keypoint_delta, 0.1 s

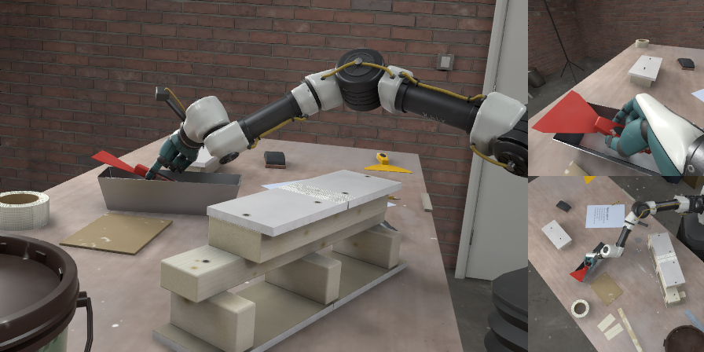R -229 331 1298, -60 80 0, 2 1 100, 13, tips 16 26 124, 15 62 125, 7 45 63, -10 43 56, -22 42 51. Camera 416, 2 24 97, 100 -6 0

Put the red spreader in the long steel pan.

R501519499498499513498499488t502524492i504476490m500500500r500500500l501499501
